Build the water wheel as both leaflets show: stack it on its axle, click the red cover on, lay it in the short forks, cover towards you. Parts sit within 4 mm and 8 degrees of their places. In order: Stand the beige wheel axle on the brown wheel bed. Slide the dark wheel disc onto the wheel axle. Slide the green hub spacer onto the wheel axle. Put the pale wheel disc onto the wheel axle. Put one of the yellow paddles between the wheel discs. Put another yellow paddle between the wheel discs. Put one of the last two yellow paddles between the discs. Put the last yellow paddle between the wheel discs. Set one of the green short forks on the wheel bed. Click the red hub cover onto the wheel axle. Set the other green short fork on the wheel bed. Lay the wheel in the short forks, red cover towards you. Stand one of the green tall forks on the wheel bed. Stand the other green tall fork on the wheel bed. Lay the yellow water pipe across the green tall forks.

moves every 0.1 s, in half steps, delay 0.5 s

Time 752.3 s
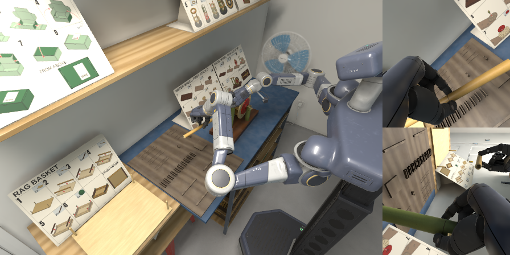C542 R547684496434565537449497414013t516525624i515562625m506545563r490543556l478542551e667657517 L510672443500600500567500426002t515466624i516441625m507455564r490458557l478459552e520651351

hold
R504498500
R505500502
R507500501
R507500501
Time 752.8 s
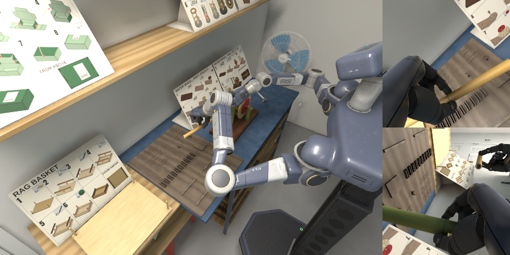C542 R547685496434565537449497414013t516525624i515562625m506545563r490543556l478542551e667658516 L510672443500600500567500426002t515466624i516441625m507455564r490458557l478459552e520651351

R505498502
R505498502 Lt502494498r500499500
hold
hold
R502498499
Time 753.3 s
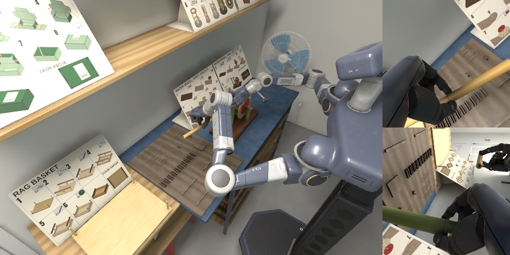C542 R548685497434565537449497414013t516525624i515562625m506545563r490543556l478542551e668658516 L510672443500600500567500426002t515466624i516441625m507455564r490458557l478459552e520651351

hold
R502500499
R501504497
R501510497
R501512497e503502501
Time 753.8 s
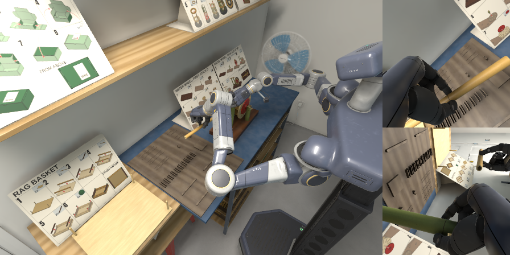C542 R548685497434565537449497414013t516525624i515562625m506545563r490543556l478542551e669659516 L510672443500600500567500426002t516466624i516441625m507455564r490458557l478459552e520651351

R504510498
R504504498
hold
hold
R501504497500502500500
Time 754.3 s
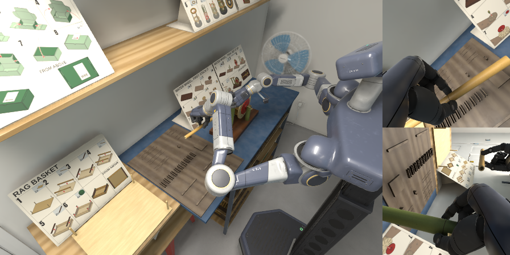C542 R548687497434565537449497414013t516525624i515562625m506545563r490543556l478542551e669659516 L510672443500600500567500426002t516466624i516441625m507455564r490458557l478459552e520651351

R498508496
R498510496502502499500
R500510496502504499500
R500510496
R498508496502502499500 Lt500494499i501507498
R501504497
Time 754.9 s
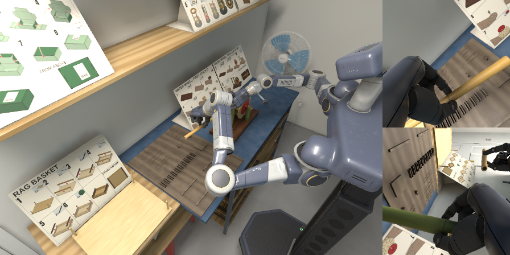C542 R548688497434565537449497414013t516525624i515562625m506545563r490543556l478542551e669659516 L510672443500600500567500426002t516466624i516441625m507455564r490458557l478459552e520651351

R503500496500500500500
hold
hold
R502500499t501511497i502490497
Rt500504499i500497499
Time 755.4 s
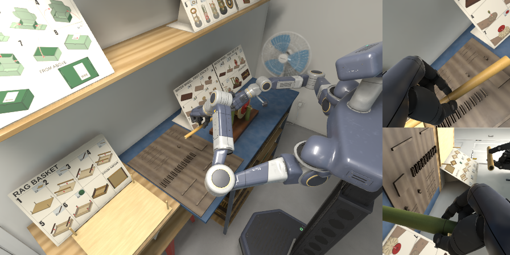C542 R547691497435565539447498415013t516525624i515562625m506545563r490543556l478542551e668659516 L510672443500600500567500426003t516466624i516441625m507455564r490458557l478459552e520651351

Rt500499500i500501500
Rt500498500i500502500
Rt500497500i500503500
Rt500496500i500504500
Rt500490500i500512500m500501503r500498504l501499504
R501498497t500494500m500499504r500499504l500499503
Rm500500506r500498507l501498505
Rm500500506r500500504l500499502
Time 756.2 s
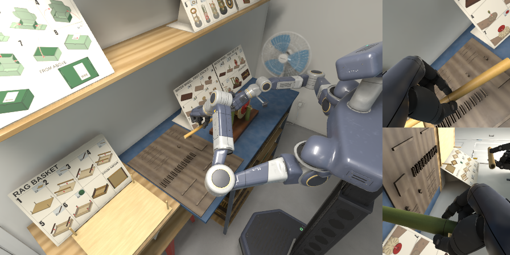C542 R548692497435565539447498415016t515523624i515565626m506545563r490543556l478542551e668659516 L510672443500600500567500426003t516466625i516441625m507455564r490458557l478459552e520651351

Rm500500506r500500503
Rm500499505r500500502l500500502
R504498498r500500502 L504498500
R510490493 L509498509
R521480488r500499501l501500502 L517498521500498500500
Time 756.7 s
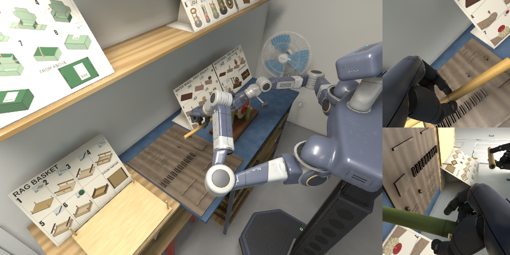C542 R547692497435565539447498415030t515516624i515577626m506544568r490541562l478540555e668659516 L510672443500600500567500426003t516466625i516441625m507455564r490458557l478459552e520651351

R539464484499502498500r500499501 L532500540500496500500
R556452487496502495500e545466496 L546500560500494500500
R571456510490506489500l500500501e553470490 L554500572500492500500
R580466537484510481500e558482486 L557498579501492502500
R579472555479510479500e554488483 L561498582501494502500
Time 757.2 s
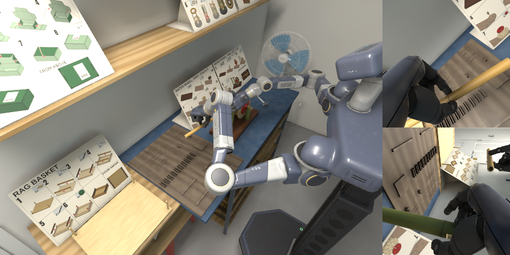C542 R549690496435565539447498415030t515516624i515577626m506543574r490541565l478540557e669659516 L511672445500600500567500426003t516466625i516441625m507455564r490458557l478459552e520651352

R578474562478510477500e548484484 L561500582500494500500
R577476563480512476500e540484486 L558500581500492500500
R577476563480512476500e530482488 L557500579500492500500
R577478563478512477500e523478492 L559500578501492502500
R577478563478512477500 L559498578503492501500
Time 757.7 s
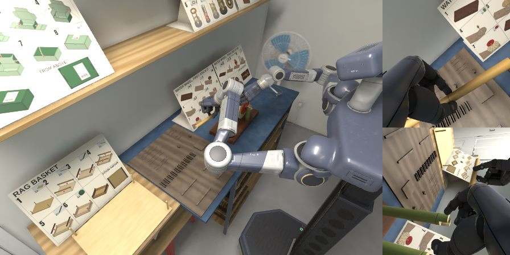C542 R567680500445575536442497419030t515516624i515577626m506544574r490540566l478539559e682652514 L524672464500600500571500430003t516466625i516441625m507455564r490458557l478459552e520647371

R577476563479512475500 L557498579503492501500
R577478563479512475500e501466497 L557502577502494499500e566490577
R575478564480512476500e496464500 L550510567500494500500e563492563
R574478562480512476500e488470503 L539518550501494502500
R569480556481512478500e481470507 L522524527
